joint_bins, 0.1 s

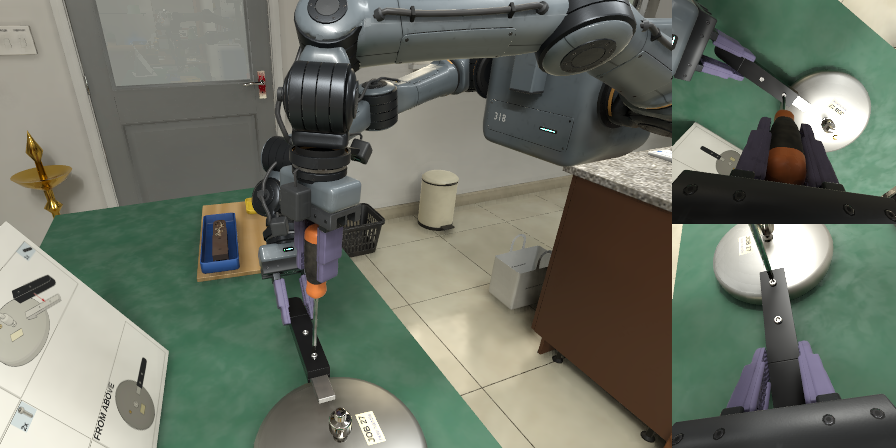R joints 81 -8 -95 26 -47 32 -130, 665 130 54, 8 70 -71, 99 -11 0, 33. L joints 114 10 -132 45 -77 41 142, 668 229 213, 5 0 -100, -33 94 -2, 30. Torso joints 393. Base. Camera 827 649 499, -36 -81 -45, -91 41 0

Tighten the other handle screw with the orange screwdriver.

128 128 128 128 128 128 128 2 126 128 129 128 129 127 130 0 128 128 128 128
